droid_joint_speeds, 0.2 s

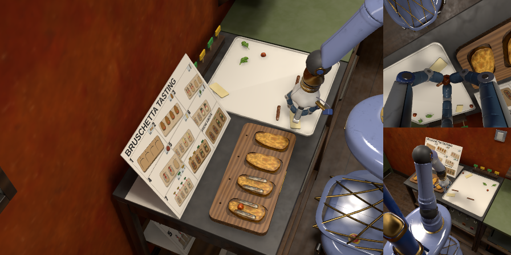R joints -28 12 -10 138 -2 23 -13, 381 101 81, 15 0 -99, 82 56 13, 14, tips 0 -17 132, 12 7 132, -12 7 132. Torso joints 505. Base. Camera 186 1116 1309, 31 -54 -78, -90 -43 -7

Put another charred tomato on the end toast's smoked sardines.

[-1.26, 0.27, -0.42, -0.36, -0.18, 0.01, 1.56, 1.00, 0.000, 0.000, 0.000, 0.000, 0.000, 0.000, 0.000, 0.000, 0.000, 0.000, 0.000, 0.000, 0.00]
